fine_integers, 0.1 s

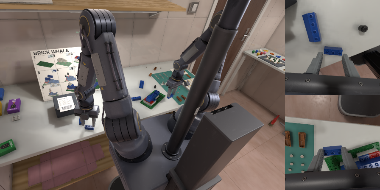R 338 -278 884, 1 0 -100, -19 98 0, 40. L 316 276 848, 0 0 -100, -50 -87 0, 45. Base. Camera -280 375 1551, 64 -44 -63, -47 -87 13
33844,-27833,88353,-2988,31216,-14,4021,31584,27566,84780,-30349,8062,9,4452,0,0,0

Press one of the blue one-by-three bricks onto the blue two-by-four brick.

35314,-22319,90293,-5024,30963,-5,2755,31626,27591,84754,-30355,8063,7,4452,7,-24,-1
